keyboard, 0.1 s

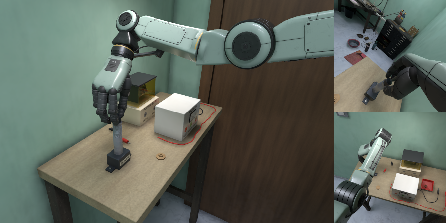R -125 316 579, -1 100 0, -36 0 -93, 25, tips 19 34 149, 31 78 150, 8 78 150, -13 49 80. Camera 484, 3 45 89, 100 -6 0

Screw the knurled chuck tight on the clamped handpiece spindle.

> s1 e1 x11 thumb 0 1 0 index 0 -2 0 middle 0 -1 0
